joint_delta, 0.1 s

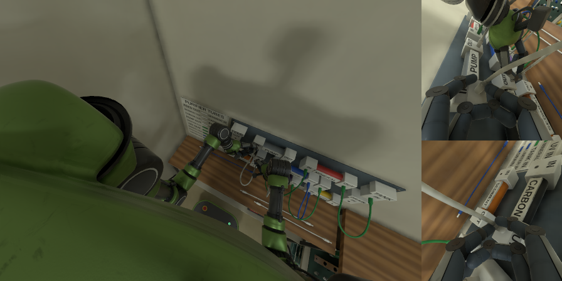R joints -17 -7 111 -3 -102 -29, 474 -74 1002, 49 42 -76, 52 57 64, 0, tips 0 -3 143, 12 13 144, -12 -21 98. L joints -9 -5 114 33 -102 -34, 475 -6 1106, 40 -83 -38, -48 16 -86, 0, tips 0 -3 139, 12 -33 147, -12 21 98. Torso joints 806. Base. Camera 90 31 1795, 43 24 -87, 49 -87 0

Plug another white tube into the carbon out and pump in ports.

R499503500500501501500t500529478i500475486m500500500 L500500499500500500500t500499500i500500500m500501500 B500500500
